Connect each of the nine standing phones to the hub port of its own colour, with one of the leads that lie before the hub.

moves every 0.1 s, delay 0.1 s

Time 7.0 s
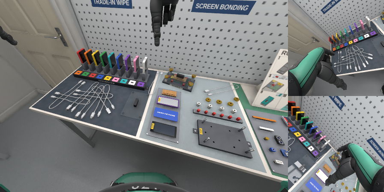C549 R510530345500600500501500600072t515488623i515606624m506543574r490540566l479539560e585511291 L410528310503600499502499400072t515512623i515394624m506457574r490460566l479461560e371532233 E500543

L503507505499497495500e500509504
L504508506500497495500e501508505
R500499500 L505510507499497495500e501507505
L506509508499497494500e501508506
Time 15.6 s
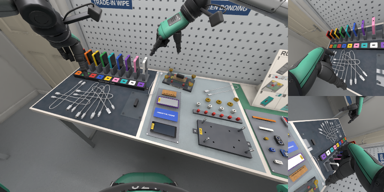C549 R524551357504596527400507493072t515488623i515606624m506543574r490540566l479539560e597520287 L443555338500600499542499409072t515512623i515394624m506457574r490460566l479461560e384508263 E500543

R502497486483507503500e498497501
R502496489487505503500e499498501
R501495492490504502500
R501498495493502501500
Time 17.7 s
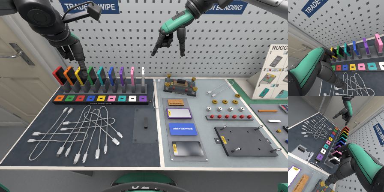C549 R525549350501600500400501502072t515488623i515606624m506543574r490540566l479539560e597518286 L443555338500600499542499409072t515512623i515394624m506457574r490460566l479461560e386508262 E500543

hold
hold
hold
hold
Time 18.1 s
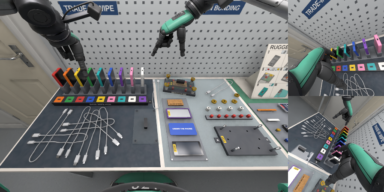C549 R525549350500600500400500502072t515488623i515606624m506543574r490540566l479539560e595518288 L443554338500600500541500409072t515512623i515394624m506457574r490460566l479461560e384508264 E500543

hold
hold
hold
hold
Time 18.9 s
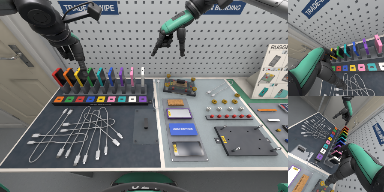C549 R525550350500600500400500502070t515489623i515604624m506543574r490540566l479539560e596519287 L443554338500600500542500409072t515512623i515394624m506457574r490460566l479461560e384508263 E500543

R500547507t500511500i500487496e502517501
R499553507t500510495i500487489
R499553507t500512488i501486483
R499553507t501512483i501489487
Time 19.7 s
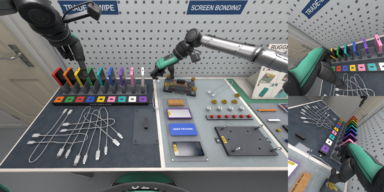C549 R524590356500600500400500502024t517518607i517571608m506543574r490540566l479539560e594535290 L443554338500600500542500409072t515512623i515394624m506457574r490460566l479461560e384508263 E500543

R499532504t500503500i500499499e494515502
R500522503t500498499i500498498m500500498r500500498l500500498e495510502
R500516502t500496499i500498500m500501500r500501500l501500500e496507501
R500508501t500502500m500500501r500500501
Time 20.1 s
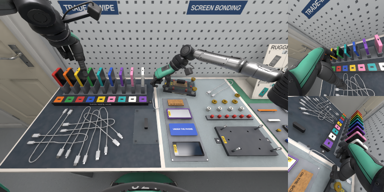C549 R524603357500600500400500502014t517526607i517566607m506543574r490540566l478539559e591541291 L443554338500600500542500409072t515512623i515394624m506457574r490460566l479461560e384508263 E500543

Rr500500501l500500501
Rt500504500
Rt500501499i500498499
Rt500502499i500496499m500500498r500500498l500500498
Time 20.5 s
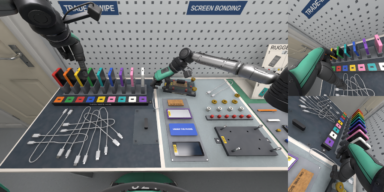C549 R524606358500600500400500502011t517527607i518565608m506543574r490540566l479539560e591542291 L443554338500600500542500409072t515512623i515394624m506457574r490460566l479461560e384508263 E500543

Rt500499500i500499500m500501500r499500500l501500500
R500504500t500502499i500498499m500500499r500500499l500500499
R501511500t501501501i500502501m500500501r500500501l500500501
R501519499m500500501
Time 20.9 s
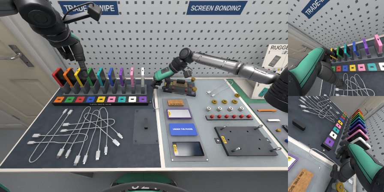C549 R524606358500600500400500502010t517528606i518563607m506543573r490540565l479539559e591542291 L443554338500600500542500409072t515512623i515394624m506457574r490460566l479461560e384508263 E500543

R502524499t500500501
R502525500
R501524500
R500521500
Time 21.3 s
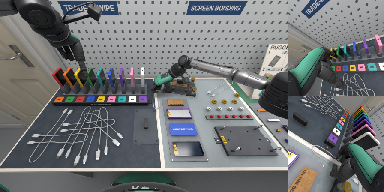C549 R525615358500600500400500502009t517530607i518564608m506543574r490540566l478539560e589547291 L443554338500600500542500409072t515512623i515394624m506457574r490460566l479461560e384508263 E500543

R500517500e496506501
R501513500e497503501
R500509500
R500505500
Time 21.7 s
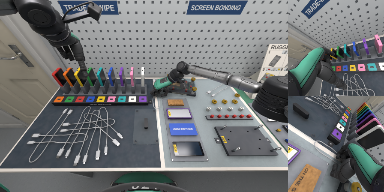C549 R525622358501600500400501502009t517530607i518564608m506543574r490540566l478539560e587549291 L443554338500600500541500409072t515512623i515394624m506457574r490460566l479461560e384508263 E500543

hold
Ri499501500
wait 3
Rt500505500i500496501
hold
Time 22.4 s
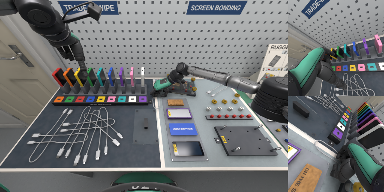C549 R525623358500600500400500502009t517530606i518564607m506543574r490540566l478539560e587550292 L443554338500600500542500409072t515512623i515394624m506457574r490460566l479461560e384508263 E500543

Ri500496501
Ri500495500
Rt500501500
Rt500501500i500495500
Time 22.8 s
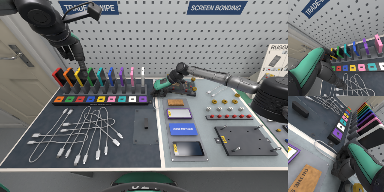C549 R525623358500600500400500502002t517535606i518560608m506543574r490540566l478539560e587550292 L443554338500600500542500409072t515512623i515394624m506457574r490460566l479461560e385508263 E500543

Rt500502500i500496500
Rt500503500i500496500
Ri500496500
Rt500503500i500496500
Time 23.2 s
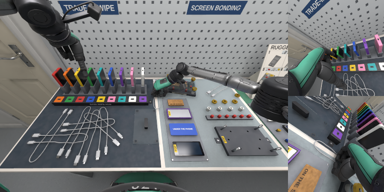C549 R525623358500600500400500502000t517537606i519556607m506543574r490540566l478539560e587550292 L443554338500600500542500409072t515512623i515394624m506457574r490460566l479461560e385508263 E500543

Rt500503500i500496500
Rt500504500i500496500
Rt500504500i500496500
R502503499t500505500
Ri500500499
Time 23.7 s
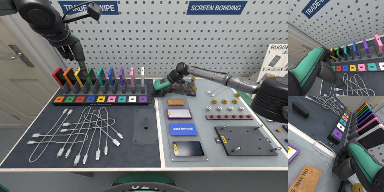C549 R525623358500600500400500502000t517540607i519553608m506543574r490540566l478539560e587550292 L443554338500600500542500409072t515512623i515394624m506457574r490460566l479461560e385508263 E500543

Rt501503498i501497499
R501504500499500500500t501504496i501494497m500500497r500500497l501500497
Rt501504497
Rm500500497r500500497
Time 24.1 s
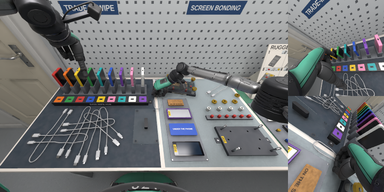C549 R525623358500600500400500502000t517541607i519554608m506543574r490540565l479539559e587550292 L443554338500600500542500409072t515512623i515394624m506457574r490460566l479461560e384508263 E500543

R502503499m500500497r500500497l500500498
Rm500500497r500500497l500500498
Rm500500497r500500497l500501498
Rm500500497r500501497l501501498
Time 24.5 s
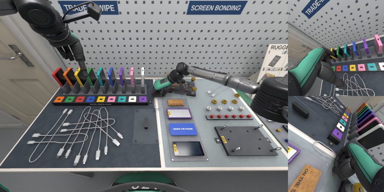C549 R525623358500600500400500502000t517540607i519553608m506544569r490540561l479539556e587550292 L443554338500600500542500409072t515512623i515394624m506457574r490460566l479461560e384508263 E500543

R502501499m500500497l500501498 Lt500495501i500505501
R502498499l500501498 Lt500489502i500510502
R501494500m500501498r499501499 Lt500489501i500512501
R501490500 Lt500488500i500513500
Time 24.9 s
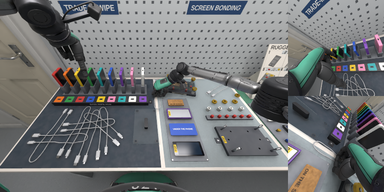C549 R525623357500600500400500502000t517540607i519553608m506544566r490541558l479541553e587550291 L443554338500600500542500409063t515507624i515400625m506457574r490460566l479461560e384508263 E500543

R500487500r500501499 Lt500490500i500511500
R500485501r500501499 Lt500489500i500512500
R500481505500502502500 Lt500488500i500512500
R500477511500503504500 Lt500489500i500505500
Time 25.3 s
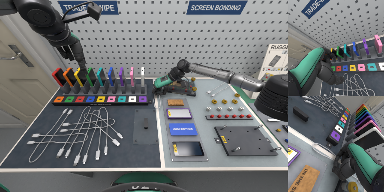C549 R525618358500600500400500502000t517540607i519553608m506545565r490542557l478541552e588548291 L443554338500600500542500409041t515493625i515416626m506457574r490460566l479461560e384508263 E500543

R500471518500505506500 Lt500497500i500504500
R500465524501506507500e495490505 Lt500498500
R501461528501508509500e494489505 Lt500502500i499500500
R501460531502509510500e493491504 Lt501489498i501511498m500500499r500500499l500500499
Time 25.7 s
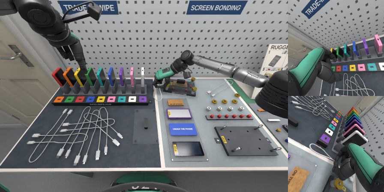C549 R525607364493600500401493508000t517540607i519553608m506545565r490542557l478541552e588545292 L443554338500600500542500409029t515484625i515424625m506457574r490460566l479461560e384508263 E500543

R501460532502510512500e491494505 Lt500498500i500501500m500499500r499500500l501500500
R501461531502510512500 Lt500490499i501509499m500500499r500500499l500500499
R499459529503510512500 Lt499503501i499495501m500500501r500500501l500500501
R497457524503511511500
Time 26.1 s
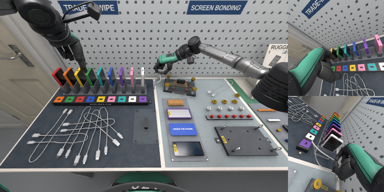C549 R525591377477597505405477521000t517540607i519553608m506545565r490542557l478541552e584542295 L443554338500600500542500409021t516479624i516429625m506456574r490460566l479461559e384508263 E500543

R493454517504511511500
R490452510504510510500e511487496 Lt500502500
R486451503504509509500e514486495
R484451498504508508500e515485494 Lr500500499
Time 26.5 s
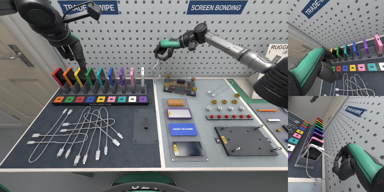C549 R522572385464592514414462533000t517540607i519553608m506545565r490542557l478541552e585539294 L443554338500600500542500409026t515481625i515425626m506456575r490460567l478461560e384508263 E500543

R482453495504508508500e515486493
R482452495504508508500e513484493
R482453494504508507500e510482494
R480454492503508506500
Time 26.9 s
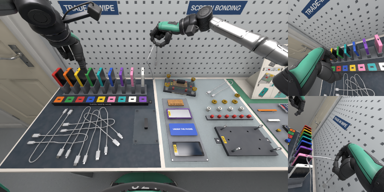C549 R514553385457587524423451540000t517540607i519553608m506545565r490542557l478541552e591532292 L443554338500600500542500409026t515481625i515425626m506456575r490460566l478461560e384508263 E500543

R478454490503508506500
R475457488502507505500
R474457487502507504500e499468496
R472458486501507503500e494462495
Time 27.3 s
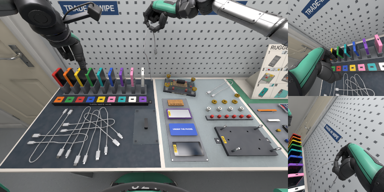C549 R505535382453582532432443546000t517540607i519553608m506545565r490542557l478541552e593523290 L443554338500600500542500409026t515481625i515425626m506456575r490460566l478461560e384508263 E500543

R470461483501506502500e490458494
R467462481500506501500e486457492
R467465480500506500500e482457491
R466466480499505499500e477457489
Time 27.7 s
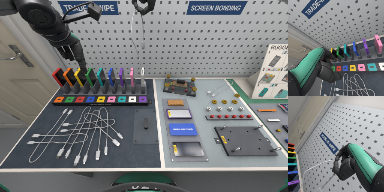C549 R493518376454581538438441551000t517540607i519553608m506545565r490542557l478541552e589507287 L443554338500600500542500409026t515481625i515425626m506456575r490460566l478461560e384508263 E500543

R466466480499505499500e474457487 L501500499501499499500
R466467479499506499500 L502503496502497497500
R467467479499506499500 L504506491504493494500
R469469481499505499500 L506509487505490491500
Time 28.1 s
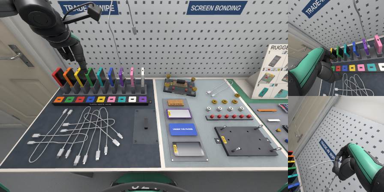C549 R480504368458581540442442557000t517540607i519553608m506545565r490542557l478541552e579490283 L444555337501600501543500410026t515481625i515425626m506456575r490460566l478461560e384508263 E500543

R473472484499505499500 L507509486506489490500
R477476486500504500500 L507509487506490490500
R480480488500504500500 L506509489505491491500
R484484490 L505508491504492493500
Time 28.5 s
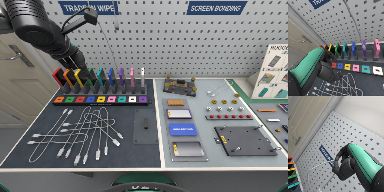C549 R469493362462582542445443561000t517540607i519553608m506545565r490542557l478541552e568481278 L447559333514599510556501417026t515481625i515425626m506456575r490460566l478461560e381511260 E500543

R488487493500502500500 L504506493503494495500
R492491495e489494495 L503504494503496496500
R495494497500501500500 L502502497502497497500
R498497498
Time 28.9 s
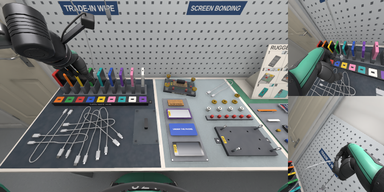C549 R463487359463582543447443563000t517540607i519553608m506545565r490542557l478541552e563478276 L448561330520596517563500422026t515481625i515425626m506456575r490460566l478461560e380514258 E500543

hold
hold
hold
L500500499
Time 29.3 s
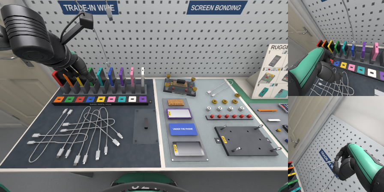C549 R463486358464582544447443563000t517540607i519553608m506545565r490542557l478541552e562477275 L449561329521596518564500423026t515481625i515425626m506456575r490460566l478461560e380514258 E500543

hold
hold
hold
hold
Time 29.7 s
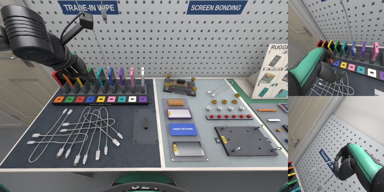C549 R463486358463582544447443563000t517540607i519553608m506545565r490542557l478541552e562477275 L449561329521596518564500423026t515481625i515425626m506456575r490460566l478461560e380514258 E500543

R500499500
hold
hold
hold
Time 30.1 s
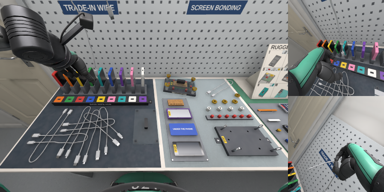C549 R463486358463582544447443563000t517540607i519553608m506545565r490542557l478541552e562477275 L449561329521596518564500423026t515481625i515425626m506456575r490460566l478461560e380514258 E500543

R500500500
hold
hold
hold
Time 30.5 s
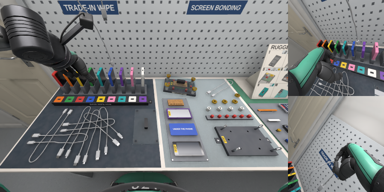C549 R462486358463582544447443563000t517540607i519553608m506545565r490542557l478541552e562477275 L449561329521596518564500423026t515481625i515425626m506456575r490460566l478461560e380514258 E500543

hold
hold
hold
hold
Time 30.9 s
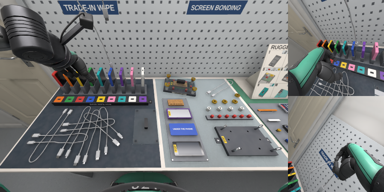C549 R462486358463582544447443563000t517540607i519553608m506545565r490542557l478541552e562477275 L449561329521596518564500423026t515481625i515425626m506456575r490460566l478461560e380514258 E500543

hold
hold
hold
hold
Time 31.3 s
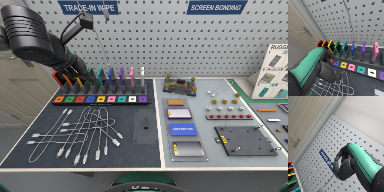C549 R462486358463582544447443563000t517540607i519553608m506545565r490542557l478541552e562477275 L449561329521596518564500423026t515481625i515425626m506456575r490460566l478461560e380514258 E500543

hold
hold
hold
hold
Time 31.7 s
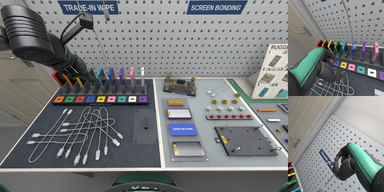C549 R462486358463582544447443563000t517540607i519553608m506545565r490542557l478541552e562477275 L449561329521596518564500423026t515481625i515425626m506456575r490460566l478461560e380514258 E500543

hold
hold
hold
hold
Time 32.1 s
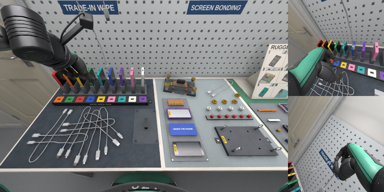C549 R462486358463582544447443563000t517540607i519553608m506545565r490542557l478541552e562477275 L449561329521596518564500423026t515481625i515425626m506456575r490460566l478461560e380514258 E500543

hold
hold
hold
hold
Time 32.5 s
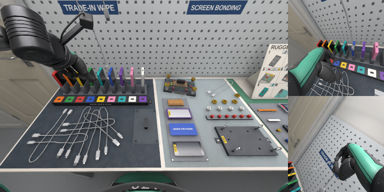C549 R462486358463582544447443563000t517540607i519553608m506545565r490542557l478541552e562477275 L449561329521596518564500423026t515481625i515425626m506456575r490460566l478461560e380514258 E500543

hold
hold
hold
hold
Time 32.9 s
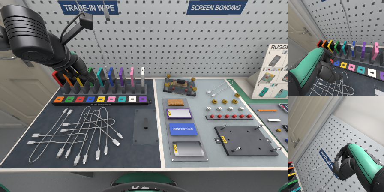C549 R462486358463582544447443563000t517540607i519553608m506545565r490542557l478541552e562477275 L449561329521596518564500423026t515481625i515425626m506456575r490460566l478461560e380514258 E500543

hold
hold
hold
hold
L502501507500499500500
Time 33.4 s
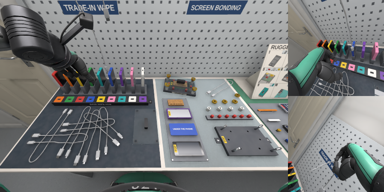C549 R462486358463582544447443563000t517540607i519553608m506545565r490542557l478541552e562477275 L449561329521596518564500423026t515481625i515425626m506456575r490460566l478461560e380514258 E500543

L503502515500498500500
L505505525500496500500e513490519
L506506531500495500500e517488523
L506506534500495500500
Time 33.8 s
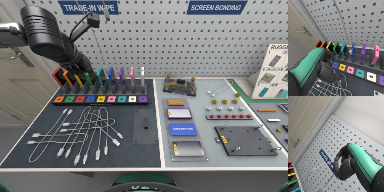C549 R462486358464582544447443563000t517540607i519553608m506545565r490542557l478541552e562477275 L450563336521596518567500426026t515481625i515425626m506456575r490460566l478461560e383512263 E500543

L506505532500496499500
L506505528500497499500
L506503524501497500500t500496500i500504500
L507501519t500494500i500506500
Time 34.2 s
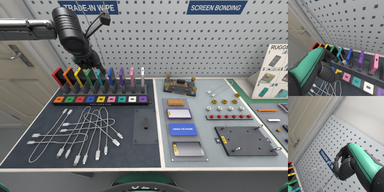C549 R462486358464582544447443563000t517540607i519553608m506545565r490542557l478541552e562477275 L453565349521596519571499429026t515481625i515425626m506456575r490460566l478461560e390510272 E500543

L507500515i500506500
L506500511t500497499i500504499m500500499l500500499
L504500507t501492498i501508498m500500497r500499498l501500498
L502499503t500498500i500503500m500500499r500499500l501500500
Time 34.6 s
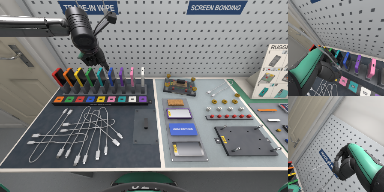C549 R462486358464582544447443563000t517540607i519553608m506545565r490542557l478541552e561477275 L455565355520596520571499430016t515475624i515431625m506457574r490460566l478461560e394509277 E500543

Lt500496499i500505499m500500499r500500499l500500499
Lt500493499i501507499m500500497r500500497l500500497
Lt500503501i500497501m500500502r500500501l500500501
Lt499502501i499497501r500500502
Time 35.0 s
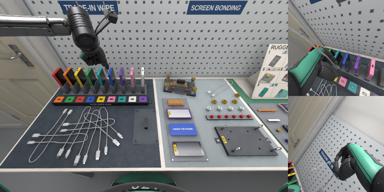C549 R462486358463582544447443563000t517540607i519553608m506545565r490542557l478541552e562477275 L456565355520596520571500430006t515468623i516439624m506457571r490460563l479461557e395509277 E500543

L499500498t500500501i499500500m500500502r500500502l500500502
L499501495t500498500i500502500m500500501r500500501
Lt500495500i500504500
Lt500495500
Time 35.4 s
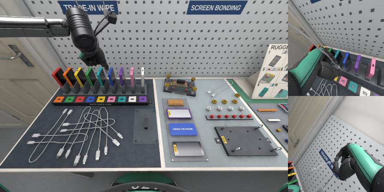C549 R462486358463582544447443563000t517540607i519553608m506545565r490542557l478541552e562477275 L455566354520596520572500430008t515470624i516436625m506457574r490460566l478461560e394509277 E500543

Li500504500
Lt500496500i501504500
Lt500496500i501504500
Lt500496500i501504500
